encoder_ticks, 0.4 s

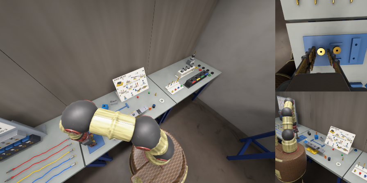R joints -47 27 38 90 0 25 -43, 396 398 887, 0 0 -100, 100 0 0, 42. Torso joints 335. Base. Camera 39 156 1820, 52 -35 -78, -55 -84 1
1509,2352,2480,3073,2046,2331,1564,42,335,0,0,2048

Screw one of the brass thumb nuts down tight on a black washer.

1509,2353,2480,3072,2046,2332,1564,24,335,0,0,2048
